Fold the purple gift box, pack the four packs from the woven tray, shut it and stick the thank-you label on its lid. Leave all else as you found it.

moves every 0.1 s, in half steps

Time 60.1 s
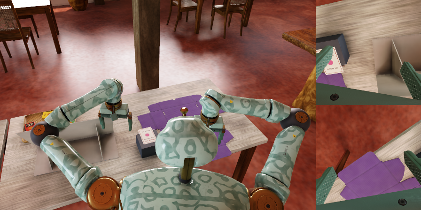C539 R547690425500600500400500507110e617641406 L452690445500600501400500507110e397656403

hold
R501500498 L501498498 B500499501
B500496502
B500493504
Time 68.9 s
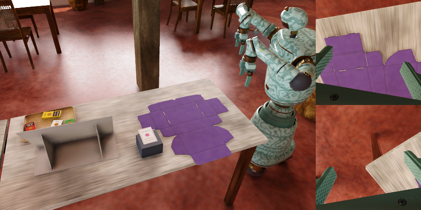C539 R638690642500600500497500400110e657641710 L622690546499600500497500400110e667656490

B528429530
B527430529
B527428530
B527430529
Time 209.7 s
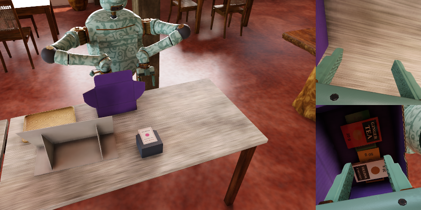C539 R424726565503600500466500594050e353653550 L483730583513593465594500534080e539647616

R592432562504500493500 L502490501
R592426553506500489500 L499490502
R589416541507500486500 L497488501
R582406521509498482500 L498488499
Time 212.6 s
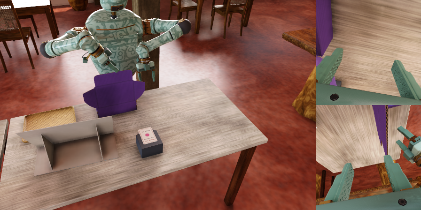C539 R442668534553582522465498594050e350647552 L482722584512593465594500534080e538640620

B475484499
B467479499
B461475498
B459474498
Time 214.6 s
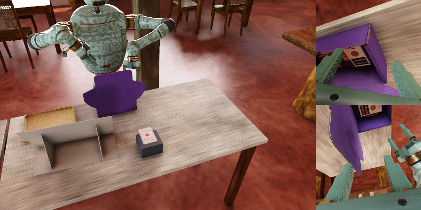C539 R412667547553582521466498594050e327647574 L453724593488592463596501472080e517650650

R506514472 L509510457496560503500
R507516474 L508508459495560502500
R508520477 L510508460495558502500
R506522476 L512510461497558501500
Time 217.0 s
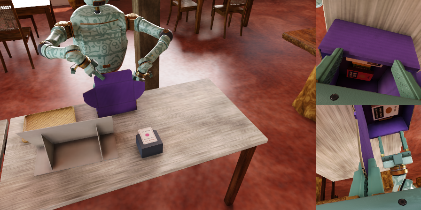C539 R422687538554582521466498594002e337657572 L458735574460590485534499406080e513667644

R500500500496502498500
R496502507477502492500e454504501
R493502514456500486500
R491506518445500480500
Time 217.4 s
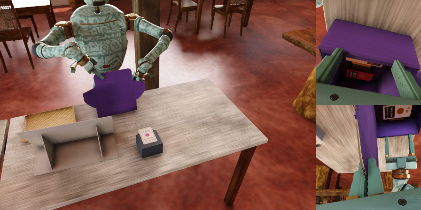C539 R421687541560580503467521592002e328659572 L458735574460590485534499406080e513667644

R492508516442502481500
R492510516441502480500
R494512515441502480500
R495514513441500478500
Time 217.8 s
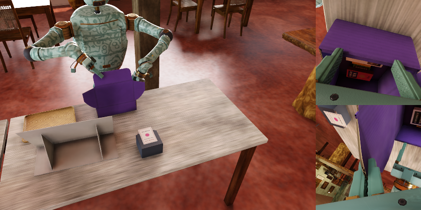C539 R419689544571564471474563573002e312667576 L457735574460590485534499406080e513667644

R496516512443500479500
R497516510443500479500
R500516509443500479500
R501518507443500479500
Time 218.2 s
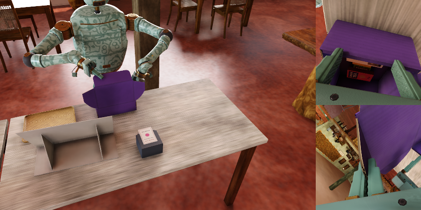C539 R418693547579534450486591539002e304680582 L457735574460590485534499406080e513667644

R500516504443502479500
R500516500444502477500
R501514498442502476500
R501514498442502474500
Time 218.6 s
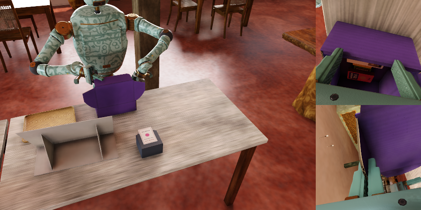C539 R419697548583499444500600498003e302701593 L458735574460590484534499406080e513667644

R501510498449502477527
R499502497482504491500
R500496500524504506500
R500484500549504515500
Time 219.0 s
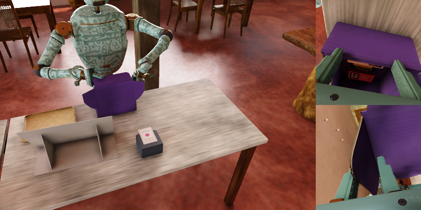C539 R419697547582492444504599490030e304708598 L458735574460590484534499406080e513667644

R495484502559502522500 L500502504
R466476518556500523500 L501482503e501482498
R432468534551498520515 L504458505503500499465
R420478528552498521500 L515438506499500502500
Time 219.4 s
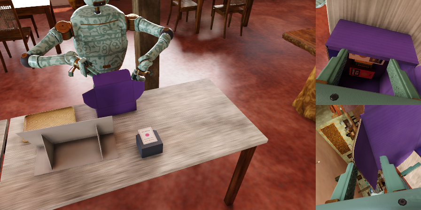C539 R409691551580530448488593535045e295684589 L458729575460591485534500406050e514663644

R430496504554500522500 L530438507498500508500
R443508483558500524500 L542440506499500511500
R451514474558500524500 L542442506497500510500
R451516469559500522500 L540440505497500510500
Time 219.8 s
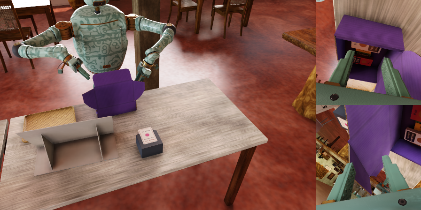C539 R396693548572561466475568569045e288668590 L467716576454587483534500406045e518660651

R452518470559500522500 L539440503497502510500
R455518469559500522500 L540442492497502510500
R457518466559500522500 L538446479498500508500e499480502
R463520462557500521500 L530462461499500506500
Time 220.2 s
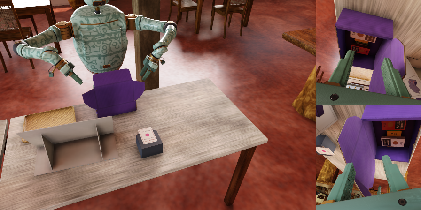C539 R387697541561579497468528590045e293663586 L475704573448584481534500406045e520657654

R472522455557500521500 L521474443
R504530441542500515500 L513490432
R539534430524500510500 L510494430
R537528452511500506500 L506498455
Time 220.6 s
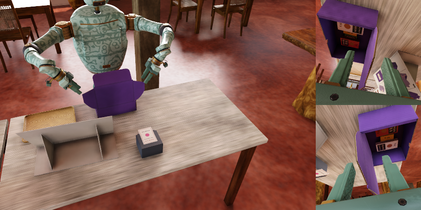C539 R389703528553582520465500594045e313663576 L478702559447583482533501406045e512656643

R516512483
hold
hold
hold
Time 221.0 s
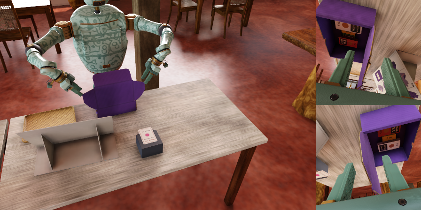C539 R389704528553583520466500594045e317663575 L478701559447583482534501406045e511657641

hold
R502500501 L502500501
L502498501
R502500501
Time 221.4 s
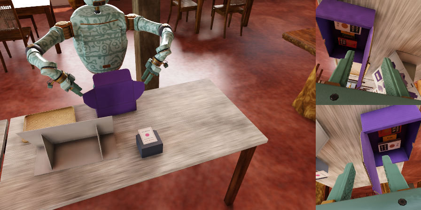C539 R390704528553583519466500594045e317663575 L478702559447583482534501406045e511657641

L500500500
hold
hold
R520528501498498499500 L479528493496498498500
R538554502496496500500 L462554487496496500500
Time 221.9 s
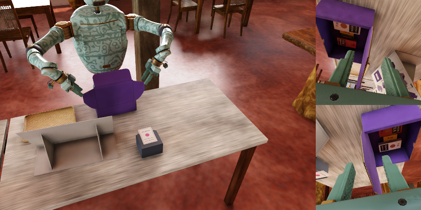C539 R391706528553583519465500594045e318665574 L477704558448583481534499406045e511658641

R537556504496498500500 L462556487497496501500
R526540507498500499460 L473540490498498499460
R512518507498500499460 L486518497498500499460
R503504504500500500460 L493504501498500499460
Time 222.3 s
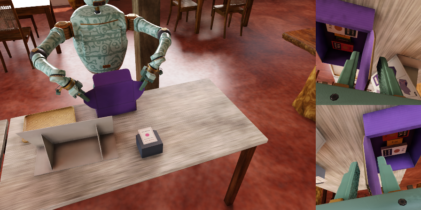C539 R397716529553583519464502593015e322669574 L471713556448583479535498407015e509663639

R499500502500500500485 L499500502500500500485
R499500502500504500500 L498500504502496501500
R497500510500526500500 L495500509502474501500
R495500518500548500500e432492518 L492500516500452500500
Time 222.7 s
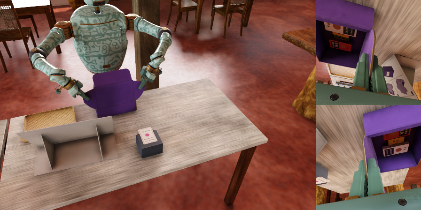C539 R397715529554583515472501596002e318669575 L471713556450583474543498410003e511662641

R497500523501558498500e427486522 L487500520500442500500
R499502522501560498500 L486500518502440501500
R502502522501560498500 L485500515504440502500
R502502522503558499500 L484500514504440502500
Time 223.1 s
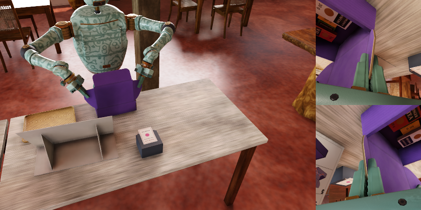C539 R397715534556582489517502599002e305666579 L468713560466582454578497437003e517655649

R505502521503558499500 L482502513504440502500
R506502519503558499500 L481502510504442502500
R509504518503560499500 L479502509504440502500
R510504519501560498500 L478504507502442501500
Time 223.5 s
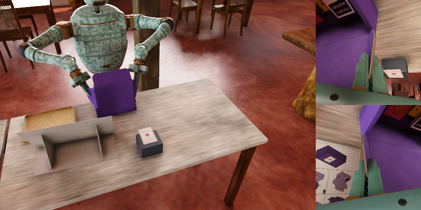C539 R399715538547581465558502581002e304663579 L464713562489581442598498478003e514647646

R510506519499558497500 L479504505498442499500e460476456
R511508517497558496500 L479506505497442501500
R512510516497560494500 L478506502495440502500
R513510514497556494500 L480508503493444501500
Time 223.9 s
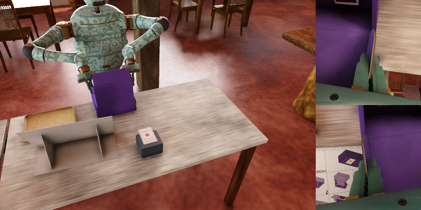C539 R401716541532578447585502553002e313663576 L460713563512578439598499517003e504643636

R506516514490540490500 L483512507488460498500
R498520517479524489500 L487518516479478493500
R490526519471512487500 L489522521472492489500
R487528520468504488500 L491526525468498488500e499562486
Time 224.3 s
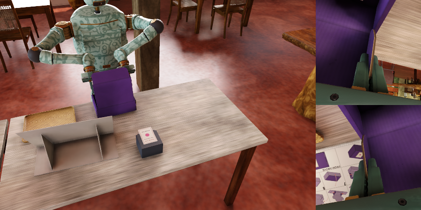C539 R402718546524564427595498530002e319669574 L456716565531564429591501541003e496646629

R488530518465502486500 L492528523465498488500e506596492
R489532517463504485500 L493532521464498487500e507616499
R488534514465504486500 L492534519464500487500e504624509
R488538514465502486500 L492536519463500489500e502628522
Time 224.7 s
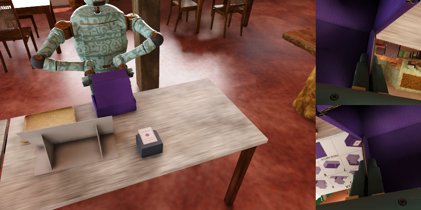C539 R401724550530537412595496531002e318681577 L454722570537537415591503541003e497669628

R489544512465502486500 L495544518463500489500e497626530
R492548511466502487500e507574529 L495548518464500490500e491610534
R494534506483504493500e501552523 L498536512481502497500e494564524
R495518502500504500540 L501520507499502502539
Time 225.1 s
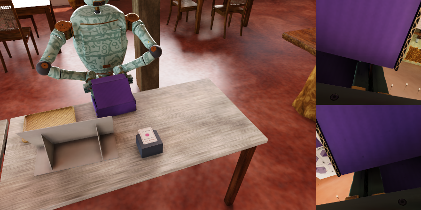C539 R400731553533509406594494533002e319695582 L453728572539509408592505540003e495691634

R496510498505502503500
hold
hold
R497498505 L497498505
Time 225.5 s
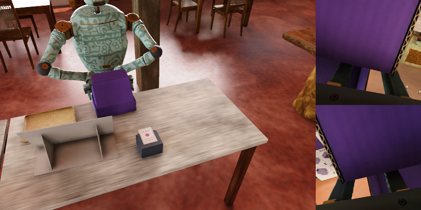C539 R399732553533512406595494532042e319695582 L453730573538512408592505539042e495691635

R488494532 L487494529e504532522
R477492556 L477492556e506560544
R469492558 L483490566e510560553
R462492541e463514523 L501490557e516544551
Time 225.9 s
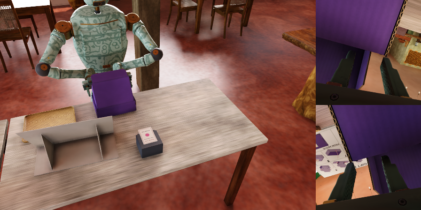C539 R395731563532512406595494532042e315698585 L450729583538513408592505539042e497700642

R447492510e441496521 L533492545e536518555
R434492483504504502488e434470513 L558490531501500498488e555492554
R432492462518516509500e445460505 L560484507515506492500e562458537
R439490449533526520500e462458498 L546482486533514486500e557426512
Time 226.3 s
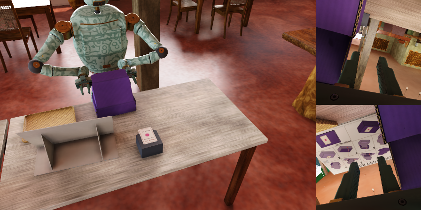C539 R382729560527519406596495527030e303694588 L459727589537517408593501538030e507698652

R453476439538516531500 L533484477541522483500e551400498
R467456430536496539500 L524488476541528483500
R485442433526474541500 L518494478538534484500
R504436441516456538500 L515498481535536485500
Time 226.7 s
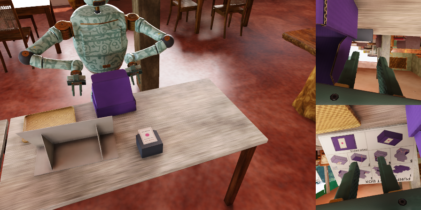C539 R374722546519547414595515528030e295676587 L465724584523539411597481516030e517676652

R518430449510448537500 L512500482534538487500
R525428457505450537540 L508502481533538488500
R536422471505454541540 L508504481532540490500e516440525
R545418488504460548533e539424473 L507506483532540490500e511452522
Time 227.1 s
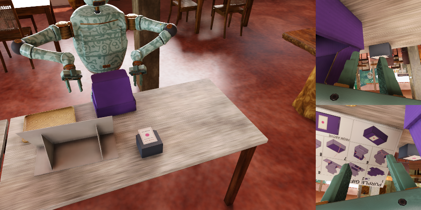C539 R379707536532560427571536560070e291660587 L467725579503559419594471483030e521660656

R557412508503472554500 L507504486532542492500e502450510
R565414523500482556500 L505504487532542492500e496454500
R572428540499484554500 L502504488530542491500e487452486
R580440554500480552500 L502504488530542491540e477446472
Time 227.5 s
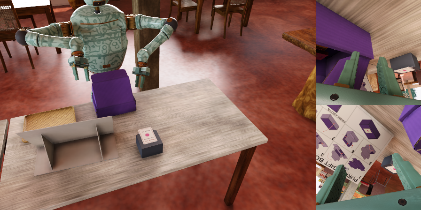C539 R391690539521570432545555570075e311640579 L469726576488574434584472453030e520650656

R586462568500472547500 L500504487529542493540e471454464
R593480577502464539500 L498504487529542493536e478484468
R593498581505458530500 L487506491528544494500e485516469
R591510585506454523500 L473512495528544499500e483534464
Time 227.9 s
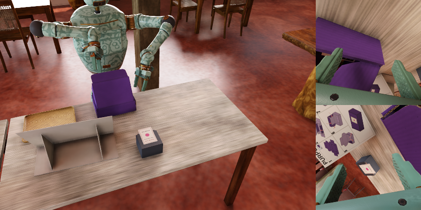C539 R413683556514577437503563578075e335629578 L468727573474588461560483422081e516646649

R589514584507452522500 L453516500526544507500e474536455
R582518580508456520500 L438518506523542512500
R552512552505472512500 L454512505515526510500
R519504519 L480504503
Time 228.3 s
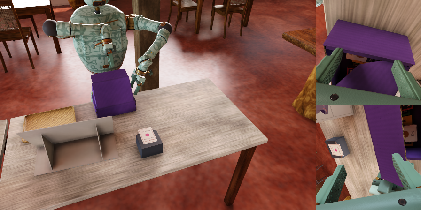C539 R430686571520582446471558576075e350629579 L458731573461591485536500407081e510654641

L496498503
R497500501501500498500
hold
hold
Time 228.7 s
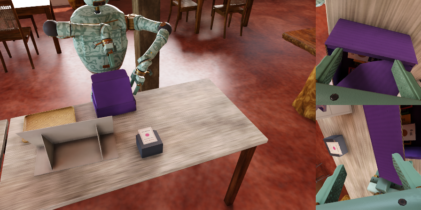C539 R430686571521582446471557576075e350629579 L458731573461591485536500407081e510654641

L499498502
R497498501
hold
hold
hold
